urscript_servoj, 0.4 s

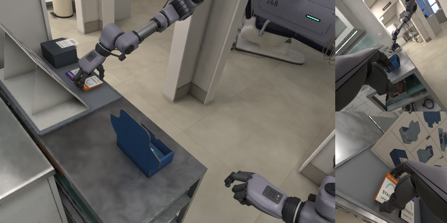R joints -15 41 90 28 -39 7, 403 -545 29, -1 -14 -99, 100 -4 0, 85, tips 14 -3 124, 25 97 125, 5 98 125, -12 42 58, -27 39 53. L joints 5 18 95 85 -91 -80, 410 167 98, 2 -50 -87, -3 87 -50, 44, tips 15 -17 125, 23 -76 125, 5 -76 125, -11 -40 66, -27 -38 59. Torso joints 658. Base. Camera 858 199 697, -60 -43 -68, -68 72 15
servoj([-0.2604, 0.7157, 1.5779, 0.4885, -0.6825, 0.1232]) # right
rq_move(29) # right
set_thumb([0.014, -0.003, 0.124]) # right
set_index([0.025, 0.097, 0.125]) # right
set_middle([0.005, 0.098, 0.125]) # right
set_ring([-0.012, 0.042, 0.058]) # right
set_little([-0.027, 0.039, 0.053]) # right
servoj([0.0875, 0.3134, 1.6613, 1.4789, -1.5808, -1.3876]) # left
rq_move(139) # left
set_thumb([0.015, -0.017, 0.125]) # left
set_index([0.023, -0.076, 0.125]) # left
set_middle([0.005, -0.076, 0.125]) # left
set_ring([-0.011, -0.040, 0.066]) # left
set_little([-0.027, -0.038, 0.059]) # left
set_torso([0.658])
set_base([0.000, 0.000, 0.0000])

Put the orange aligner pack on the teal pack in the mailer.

servoj([-0.3722, 0.8896, 1.7972, 0.5465, -0.7308, 0.2434]) # right
rq_move(69) # right
set_thumb([0.015, 0.006, 0.125]) # right
set_index([0.025, 0.092, 0.126]) # right
set_middle([0.005, 0.094, 0.125]) # right
set_ring([-0.011, 0.041, 0.058]) # right
set_little([-0.027, 0.039, 0.052]) # right
servoj([0.0877, 0.3144, 1.6613, 1.4794, -1.5807, -1.3875]) # left
rq_move(140) # left
set_base([0.000, 0.000, 0.0001])
